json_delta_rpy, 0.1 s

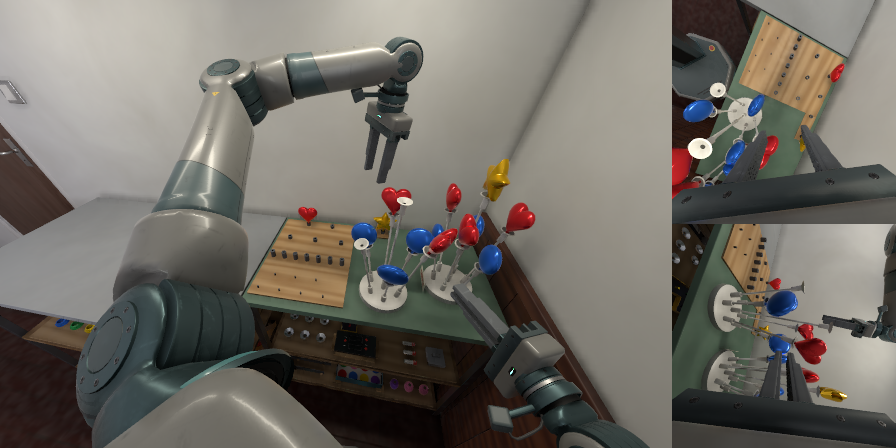R 500 86 240, 52 84 -12, 6 10 99, 9. L 602 414 373, 0 13 -99, 36 93 12, 62. Base. Head 46 38. Camera 114 64 649, 54 57 -62, 72 -69 0

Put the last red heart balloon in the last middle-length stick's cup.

{"right": {"grip": 0.08}, "left": {"position": {"x": -1.7, "y": 21.2, "z": -8.5}, "rotation": {"roll": -0.5, "pitch": 0.0, "yaw": -2.2}}}
